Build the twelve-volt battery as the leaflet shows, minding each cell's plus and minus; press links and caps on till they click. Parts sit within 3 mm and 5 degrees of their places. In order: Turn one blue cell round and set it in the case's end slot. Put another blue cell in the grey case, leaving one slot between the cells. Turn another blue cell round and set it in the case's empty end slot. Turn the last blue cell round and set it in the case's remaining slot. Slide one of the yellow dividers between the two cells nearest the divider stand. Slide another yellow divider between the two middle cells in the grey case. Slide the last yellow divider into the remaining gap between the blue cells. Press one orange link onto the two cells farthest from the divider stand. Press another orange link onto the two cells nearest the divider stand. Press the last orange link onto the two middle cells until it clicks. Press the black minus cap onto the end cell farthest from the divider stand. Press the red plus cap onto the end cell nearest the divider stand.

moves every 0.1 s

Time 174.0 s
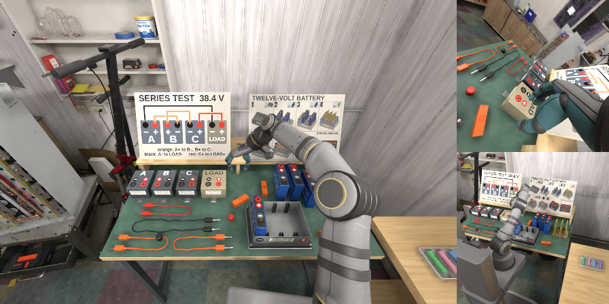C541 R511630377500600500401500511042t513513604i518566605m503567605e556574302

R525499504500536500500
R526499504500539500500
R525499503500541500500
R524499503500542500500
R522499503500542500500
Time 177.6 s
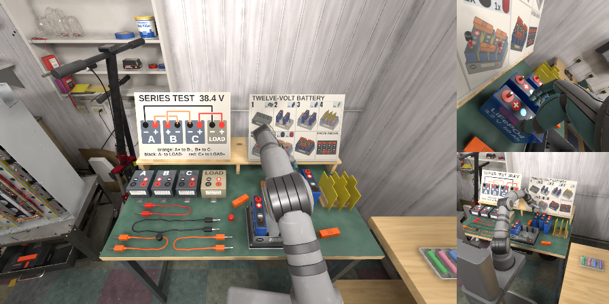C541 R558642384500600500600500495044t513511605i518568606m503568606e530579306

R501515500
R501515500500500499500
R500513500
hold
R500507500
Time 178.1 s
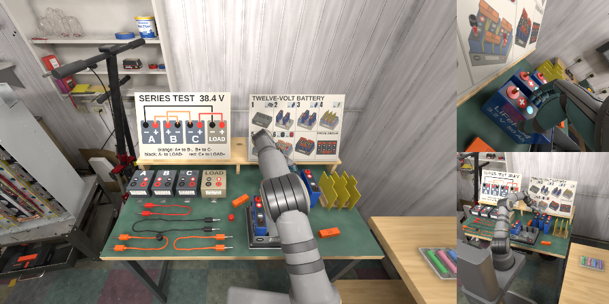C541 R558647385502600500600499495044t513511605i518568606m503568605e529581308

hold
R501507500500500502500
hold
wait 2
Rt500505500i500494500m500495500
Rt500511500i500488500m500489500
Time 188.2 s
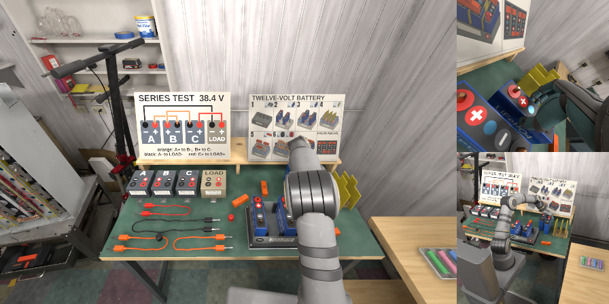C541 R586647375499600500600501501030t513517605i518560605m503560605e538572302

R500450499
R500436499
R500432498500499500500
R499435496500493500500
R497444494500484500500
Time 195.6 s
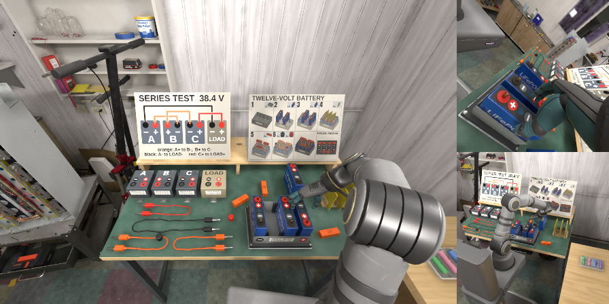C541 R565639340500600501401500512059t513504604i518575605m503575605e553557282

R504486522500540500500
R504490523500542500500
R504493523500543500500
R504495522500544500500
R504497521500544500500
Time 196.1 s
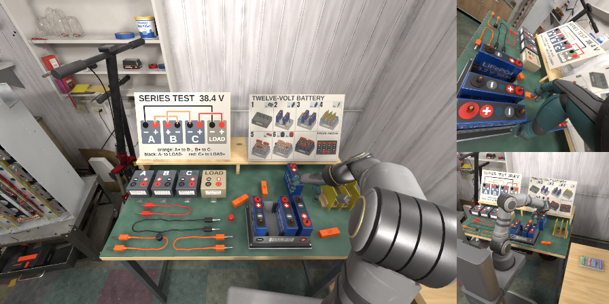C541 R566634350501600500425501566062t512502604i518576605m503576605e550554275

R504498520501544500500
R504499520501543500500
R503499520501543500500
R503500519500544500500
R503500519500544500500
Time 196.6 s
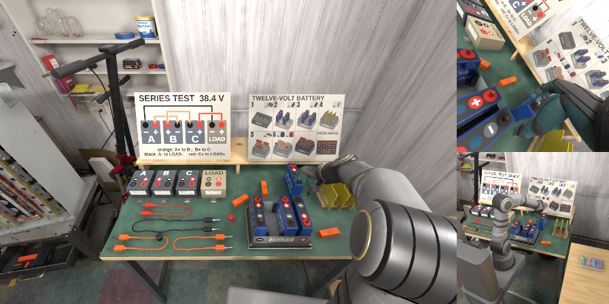C541 R568634358500600499478501598062t513502604i518576605m503576605e547552270

R504500519500544500500
R504499520501544500500
R503499521501544500500e476505516
R503500521501544500500e467509523
R503499521501544499500
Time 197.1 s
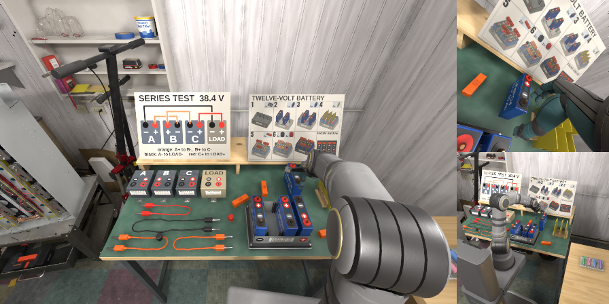C541 R569634366499600499540501592062t513502604i518576605m503576605e540553274

R505498521501545499500
R505498522501545499500
R505499522501545499500
R505500524500544499500
R505501525500544500500
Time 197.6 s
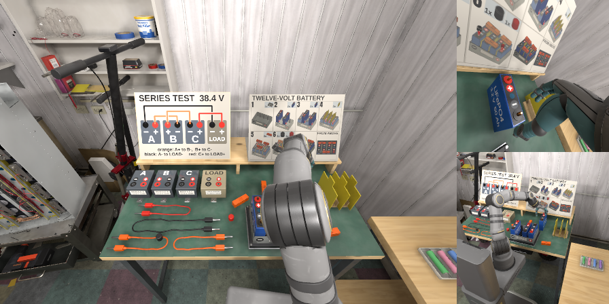C541 R571634375500600500587500550062t513502604i518576605m503576605e524564289

R505504526500542500500
R504508525501538500500
R503513520500528500500
R502515514500517500500
R502512507500508500500
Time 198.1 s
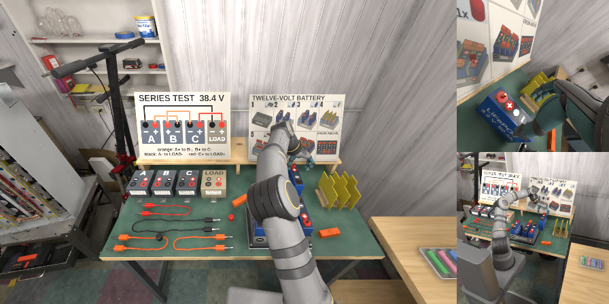C541 R572637384500600499600500503062t513502604i518576605m503576605e523582306

hold
hold
hold
R501507500t500504500i500498500m500497500
R502514500501499501500t500506500i500495500m500495500
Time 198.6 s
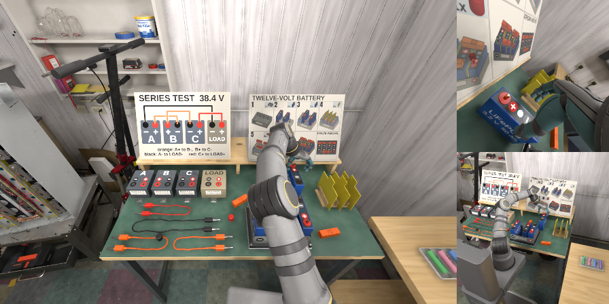C541 R572640385501600500600499500059t513503604i518576605m503575605e524584307

R502522500t500506500m500495500
R501523500t500505500i500495500m500495500
R500520500t500505500i500495500m500495500
R500515500t500505500i500495500m500495500
R501508500t500505500i500495500m500495500
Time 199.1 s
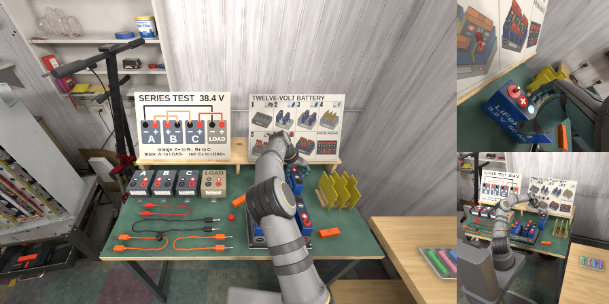C541 R572648385500600500600500501044t513511604i517568605m504567605e523586308

Rt500504500i500495500m500495500
Rt500504500i500495500m500495500
Rt500504500i500495500m500495500
Rt500504500i500495500m500495500
Rt500499500i500495500m500495500
Rt500503500i500497500m500499500
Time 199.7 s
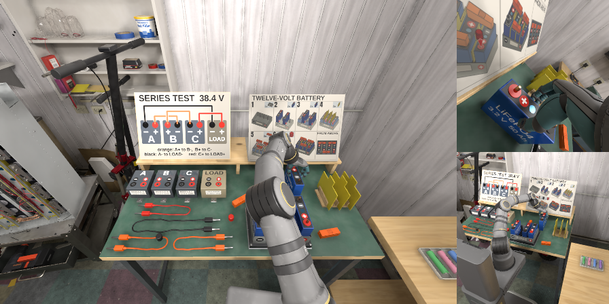C541 R572649385500600501600500501034t513514605i517561606m504561605e523586308

Rt501514497i500491498m500496499
Rt502525494i500486496m500494498
Rt502527492i500483495m500492497
Rt502528491i499482494m500490496
R501498500
R501493500i499482494m500490497
R501486499
R500474498500498500500
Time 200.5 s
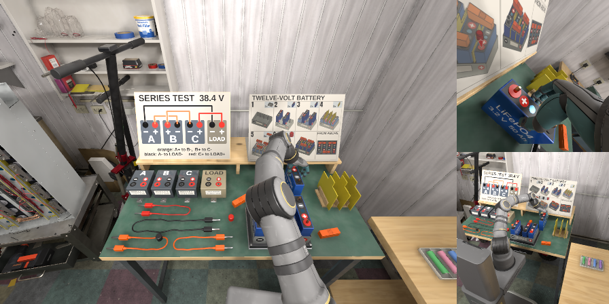C541 R572648385500600500600500501030t512517604i517560605m503560605e523586308

R499458497500494500500
R498445495500485500500
R497443493500475500500
R496448491500466500500
R495455490500462500500
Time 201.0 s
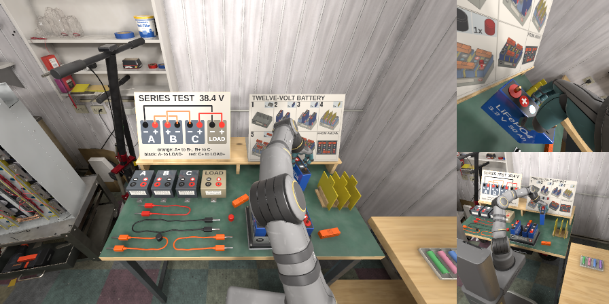C541 R571630383500600500597500524030t512517604i517560605m503560605e523574299

R494461489500460500500
R493465488501460500500
R492469486501460500500
R491471485500460500500
R490474484500460500500
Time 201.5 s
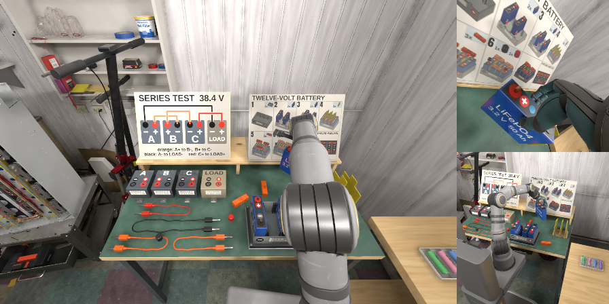C541 R568617378500600500568500574030t512517604i517560605m503560605e532558282

R489476483500460500500
R488478482500460500500
R488480480500459500500
R487483479500459500500
R486486478500459500500
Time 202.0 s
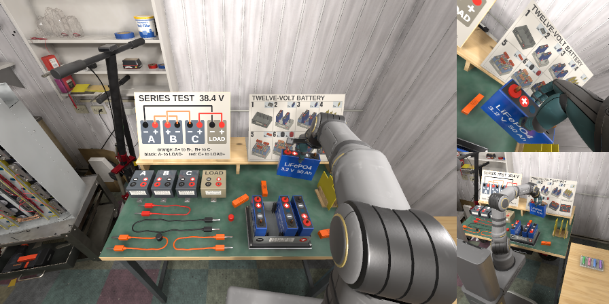C541 R563609371500600500516500599030t512517604i517560605m503560605e542552269

R485489478500460500500
R485491478500460500500
R485493478500459501500
R485495477500459501500
R484496477500459501500
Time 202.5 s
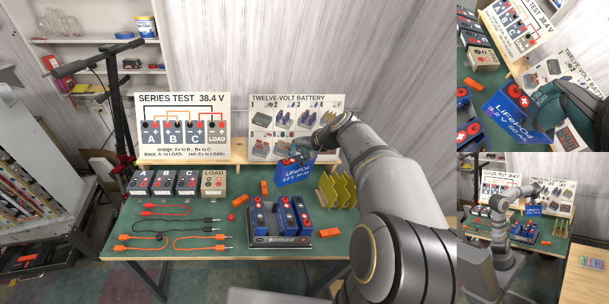C541 R557607362500600500459500591030t512517604i517560605m503560605e545551265

R483497476500459500500
R483497475500460500500
R482497474500460500500
R482497472499460500500
R481498471499459500500
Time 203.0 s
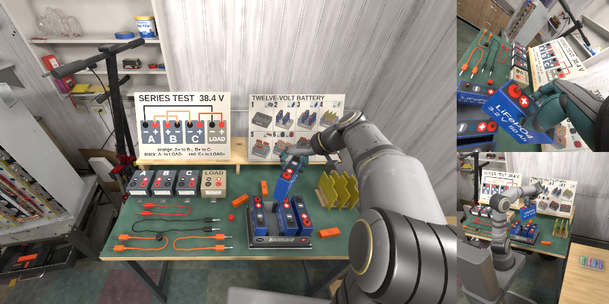C541 R549607351500600501416499554030t512517604i517560605m503560605e545552267

R479501469499459500500
R478507467499459500500
R480519470499466500500
R486535478499477500500
R493543488499488500500
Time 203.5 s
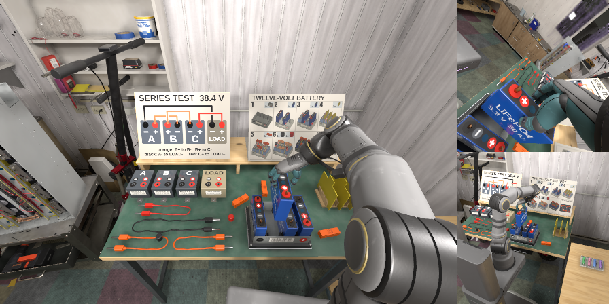C541 R541613339500600501400500504030t512517604i517560605m503560605e545552268

R497542495
R500534499
R500526500
R501517500
R501508500
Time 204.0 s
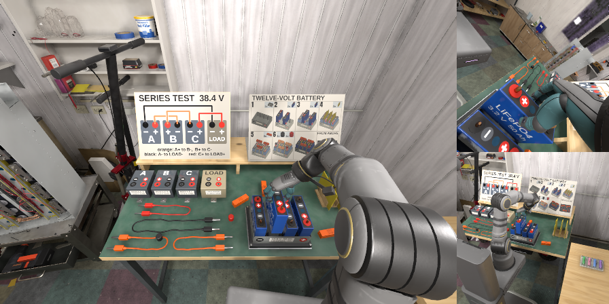C541 R540628338500600500400500500030t512517604i517560605m503560605e544553272

R501501499
hold
hold
hold
R499500501
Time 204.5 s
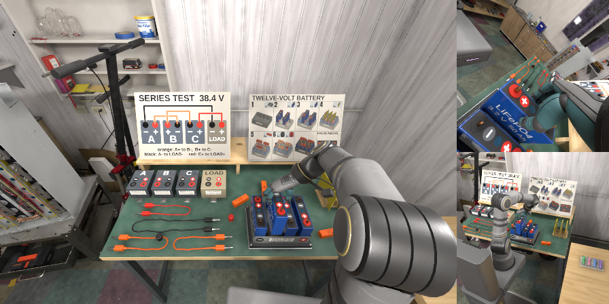C541 R540630338500600500400500500030t512517604i517560605m503560605e544553273

R498503502501500500500e496501504
R498507502
R499509501
R500514500
R501518499
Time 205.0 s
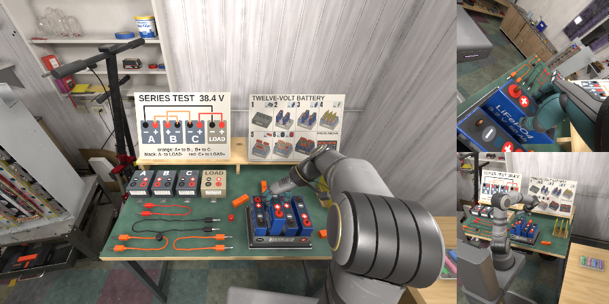C541 R539634339500600500400500500030t513517604i517560605m503560605e543554275

R501521499
R500520499
R500516499
R500512499
R500506500
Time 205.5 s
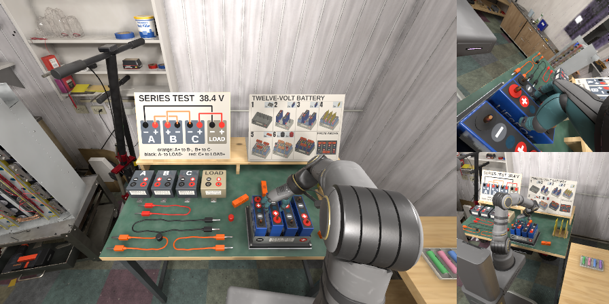C541 R539643338500600500400500500030t512517604i517560605m503560605e542555279

hold
hold
hold
R500499499t501514497i500491498m501494498
Rt501500500i500499500m500499500
Rt500499500i500501500m500501500
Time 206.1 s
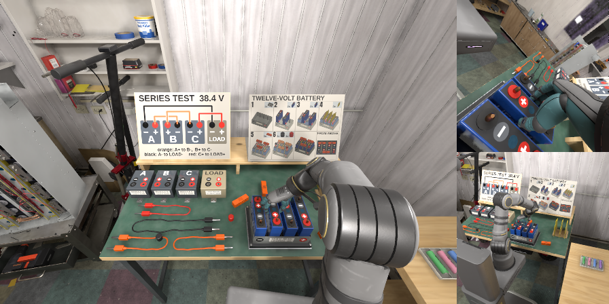C541 R539644338500600501400500500033t513515605i517560605m503560605e542556280

Rt500499500i500502500m500502500
Rm500502500
R501500500i500501500m500502500
hold
hold
Rt500501499m500502500
hold
hold
Rt500501500
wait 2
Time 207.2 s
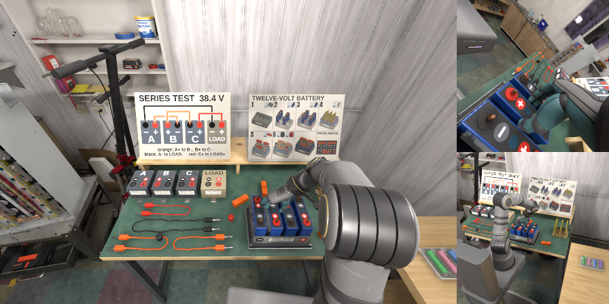C541 R539644338500600501400500500036t513514604i517562605m503562605e542556280

R500496500t500495500i500506500m500509500
R500491501t500494500m500511500
R502481502500502500500m500511500
R507473503500506500500
R519470508500517500500t500500501i500501500m500499500
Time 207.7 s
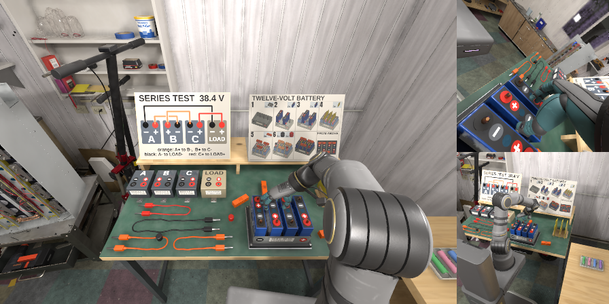C541 R540638339500600501400500504050t513509604i517568605m503573605e543555277

R531472513500529500500t500501500m500496500
R540481517500538500500t500502500m500495500
R542489519500543500500
R540496518500544500500
R538499517500545500500
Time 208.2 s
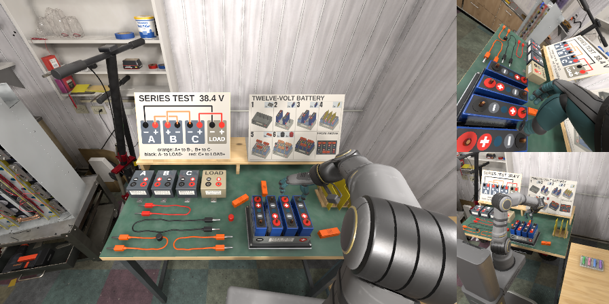C541 R556631346500600500417500556046t513510604i517568605m503569605e545553271

R536500515500544500500
R534499515500544500500
R533500514500544500500
R532499515501544500500
R531500514501544499500
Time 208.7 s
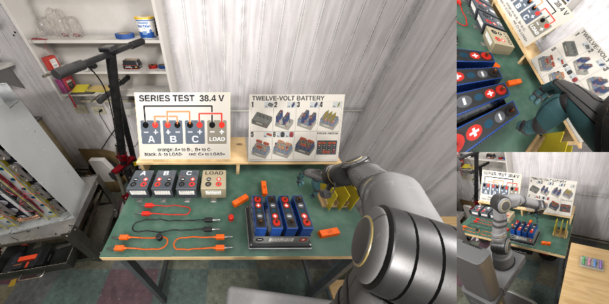C541 R570632352500600500467500594045t513510604i517568605m503569605e546552267

R531499514500544499500
R531499514500545500500
R530499514500545500500
R531500514501545500500e488503515
R531500514500544500500e481506523
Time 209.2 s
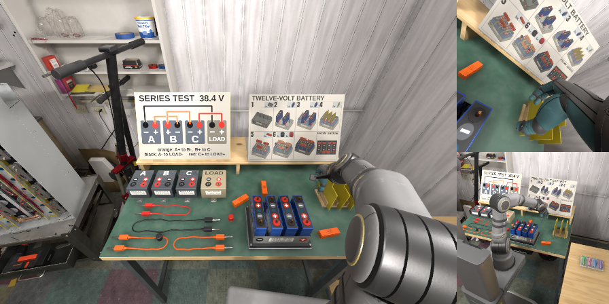C541 R583632357500600499530501595045t513510604i517568605m503569605e545552268

R532500515500544500500
R533500515500544499500
R534499516500545499500
R535499516500545499500
R537499517500545499500
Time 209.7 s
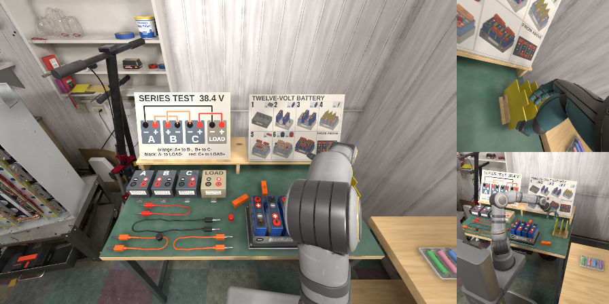C541 R597631364499600499581501558045t513510604i517568605m503569605e533559285

R539500518501544499500
R542500519501543499500
R542502519501539499500
R536507515500530500500
R526511511500520500500
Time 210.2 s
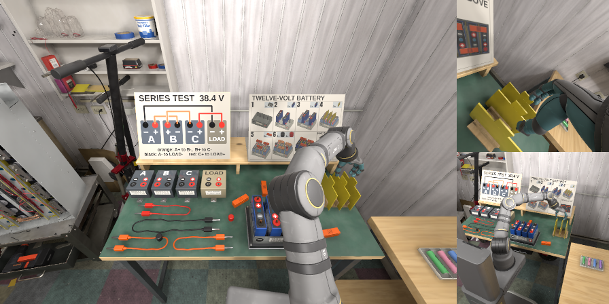C541 R613632371500600500600500507045t513510604i517568605m503568605e534578306

R515509506500510500500
hold
hold
hold
R500505499t500503500i500497500m500497500
R499511498t500505500i500495500m500495500
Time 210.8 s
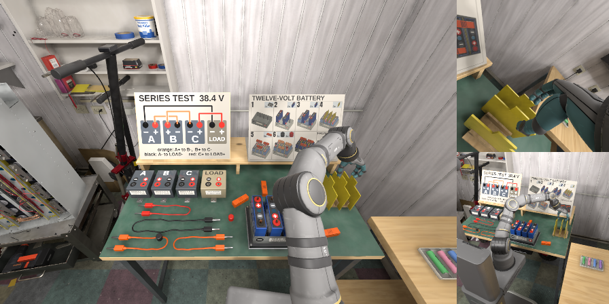C541 R615634372500600500600500501045t513511604i517568605m503568605e538583310

R499517498
R500518499t500504500i500495500m500495500
R501516499t500504500i500495500m500495500
R501512500t500504500i500495500m500495500
Rt500504500i500494500m500495500
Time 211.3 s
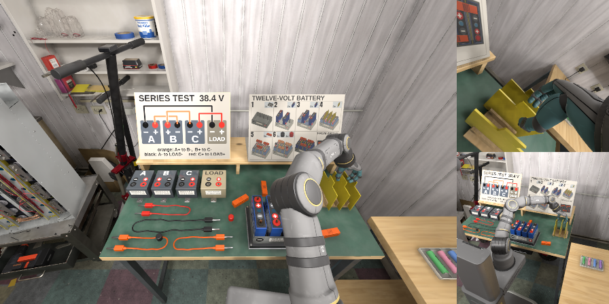C541 R615641371500600500600500501031t513517604i517560605m503560605e537584310

R500503500t500504500i500494500m500495500
Rt500504500i500494500m500495500
Rt500504500i500494500m500495500
Rt500504500i500494500m500495500
Rt500504500i500494500m500495500
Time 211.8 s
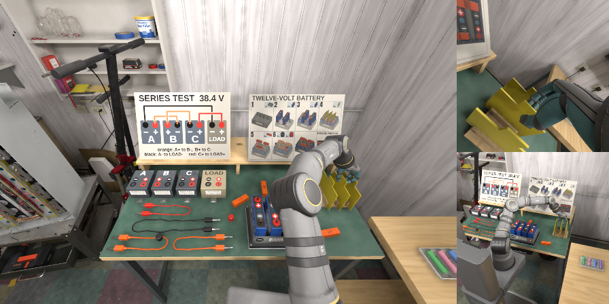C541 R615642371500600500600500501018t513522604i517551606m503553605e537585311

Rt500504500i500494500m500495500
Rt500504500i500494500m500495500
Rt500505500i500494499m500495500
Rt500505500m500495500
Rt500505500m500495500
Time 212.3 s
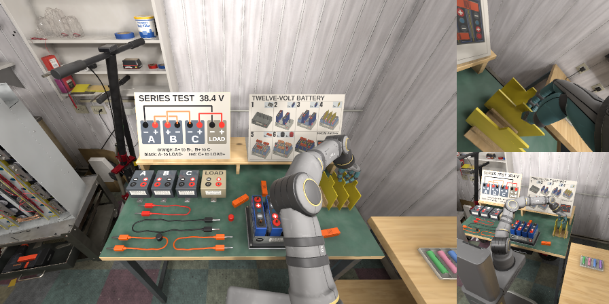C541 R615642371500600500600500501004t513528605i517543605m503546605e537585311

Rt500505500m500496500
Rt500503499m500500499
Rt500506498i500495499m500499499
Ri500495498
Rt500506498i499493498m501497499
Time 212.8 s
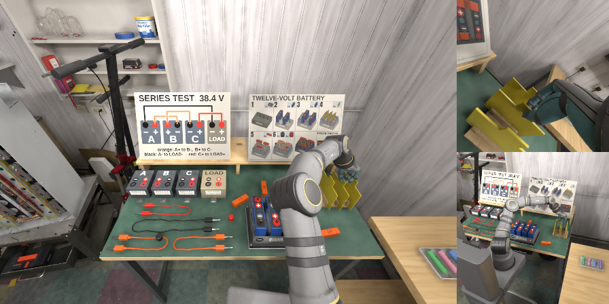C541 R615642371500600500600500501000t513531604i518543606m503544605e537585311

R501495500t500506498
R501487500
R501474500
R500460500
R499446499
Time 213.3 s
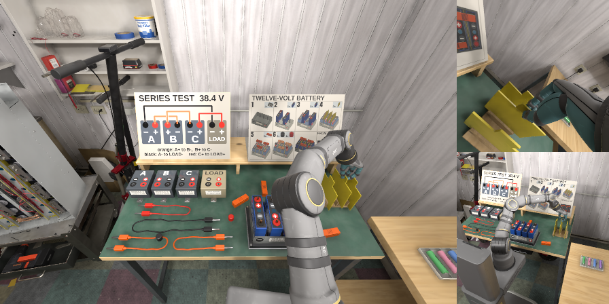C541 R615635371500600500600500501000t513530605i517541605m504542605e537583309

R498437498
R491435493
R479440487t501508498i500496499m500499500e488479482
R464450479
R452464472
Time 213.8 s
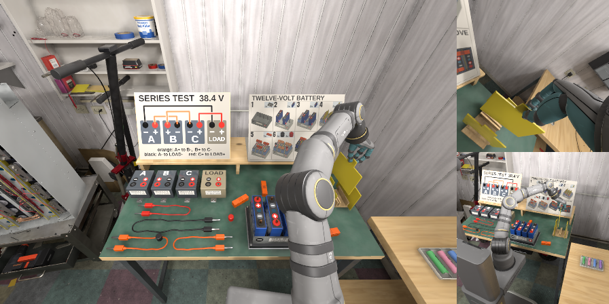C541 R609610368500600500600500501000t512530605i517541605m504543605e535574303

R444478467
R441489465
R439496464
R439499464500501500500e458488451
R439501464e460493451
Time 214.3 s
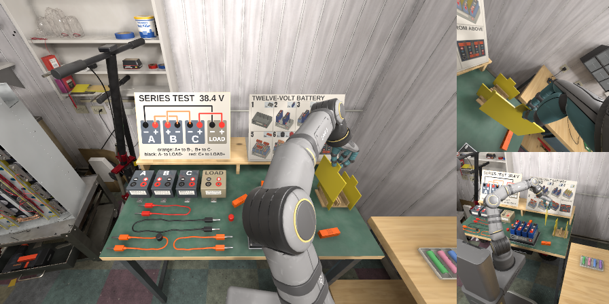C541 R585604354500600501600500501000t512530605i517541605m504543605e517564284

R439502464e462499452
R442507466t502508498
R447515468
R458521475
R473524484
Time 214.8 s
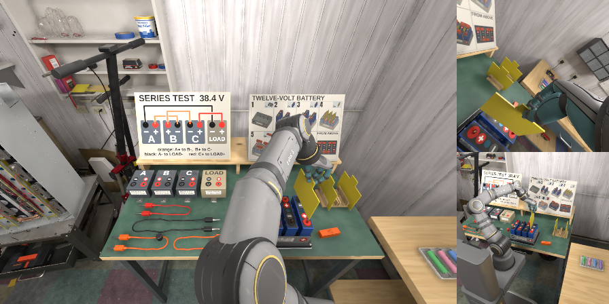C541 R562608341501600501600499500000t513530605i517541605m504543605e503565266

R487520493
R497512498
hold
hold
hold
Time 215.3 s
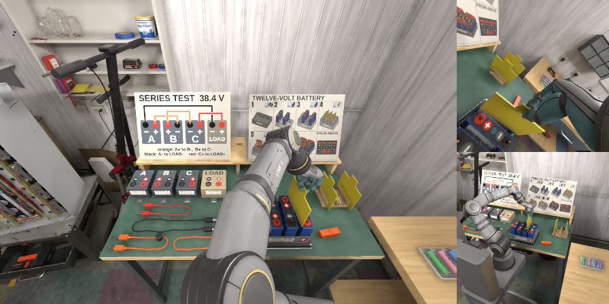C541 R558613338501600501600499500000t513530605i517541605m504543605e500567264

R502500501499503500500
R504501501499505500500
R504501502498507500500
R504502502498507500500
R503505501499506500500t503508498
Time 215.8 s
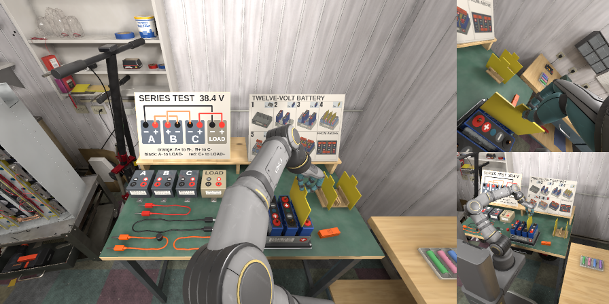C541 R559614339501600499600499494000t513530605i517541605m504543605e500568267

R503511501499505500500
R502519500
R502526500
R501530500
R501530500
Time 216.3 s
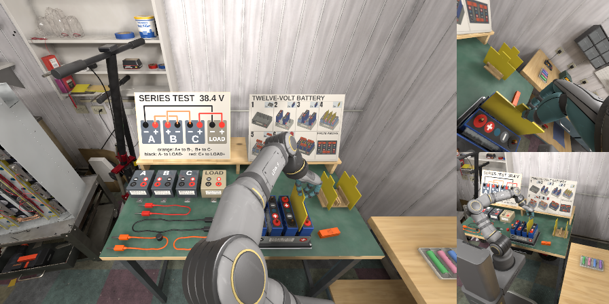C541 R560622339501600498599499489000t513530605i517541605m504543605e499570269

R501526500
R501520500
R501512500
R501506500
hold
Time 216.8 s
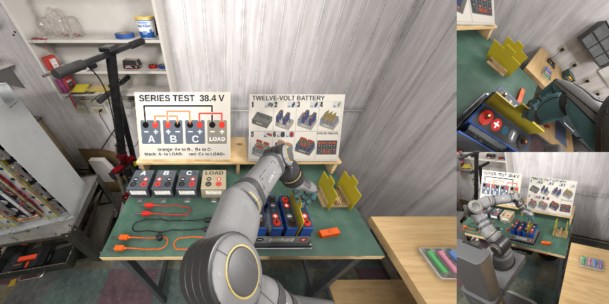C541 R560630339501600498599499489000t513530605i517541605m504543605e498571271

hold
hold
R501507501
R501516501
R501525500
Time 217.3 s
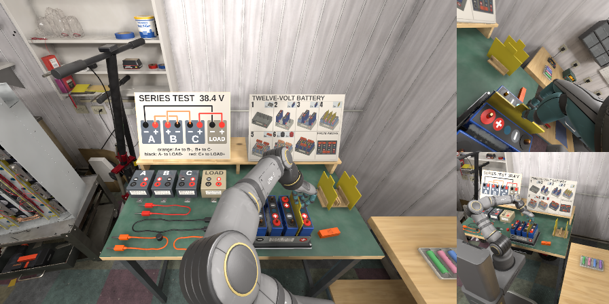C541 R560633339501600498599499489000t513530605i517541605m504543605e498572271

R501527500
R501524500
R501519500
R501511500
R501505500
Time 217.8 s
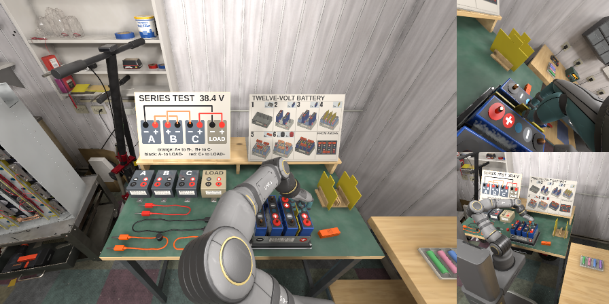C541 R560641339501600498599499489000t513530605i517541605m504543605e496574274

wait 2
Rt501504499i500499500
Rt500499500i500501500m500499500
R501499500m500501500
Rt500498500i500501500m500502500
R501496500t500498500i500502501m500503500
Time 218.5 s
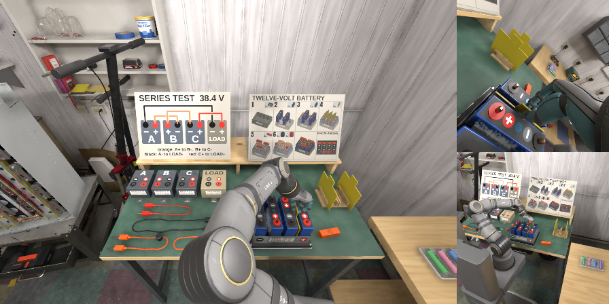C541 R560641339501600498599499489003t513528605i517542605m504544606e496574273

R501492501t500497500i500503501m500504500
R502483501t500493500i500513501m500509500
R506476503t500489500i500516500m500514500
R522479511501499500500t500492499i500513499
R541487520t500496500i500508499
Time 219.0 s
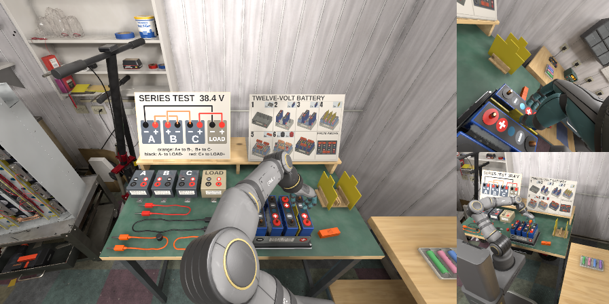C541 R561635340501600498599499490025t513519605i517557606m504557606e498572273

R557495528501498500500t500500499
R563498531500497500500
R565499532501496500500
R565500532501496500500
R565500532501496500500
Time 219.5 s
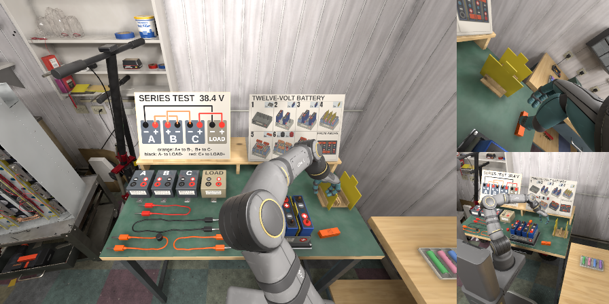C541 R586634352500600498600500493028t513519604i517559606m504560606e512572291

R565500532501496500500
R565500532502496500500
R565500532502496500500
R562500531
R557500528501497500500
